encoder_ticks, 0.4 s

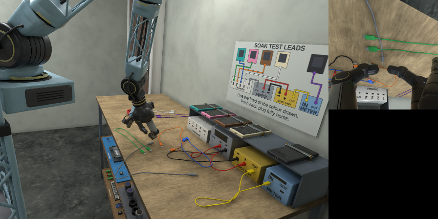R joints 60 48 32 142 25 -24 -148, 482 -181 60, 35 0 -94, 11 99 5, 20, tips 0 -23 158, 30 124 157, 0 20 160, -30 124 157. Torso joints 621. Base. Camera -140 -821 489, 71 63 -32, 68 -73 7
2728,2598,2411,3669,2331,1771,364,20,0,-23,158,30,124,157,0,20,160,-30,124,157,621,0,0,2048

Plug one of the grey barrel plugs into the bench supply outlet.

2707,2636,2384,3641,2285,1777,357,20,0,-23,158,30,125,157,0,20,160,-30,124,157,620,0,0,2048
